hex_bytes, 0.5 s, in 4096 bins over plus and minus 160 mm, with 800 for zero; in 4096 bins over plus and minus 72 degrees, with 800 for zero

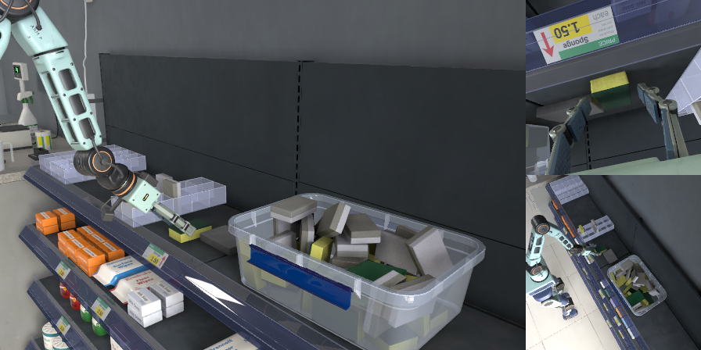R -214 438 1091, 53 70 47, -66 0 75, 83. Camera 480, 0 27 96, 100 -1 0

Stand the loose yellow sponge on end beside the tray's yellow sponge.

81D7FD848800800800AC6
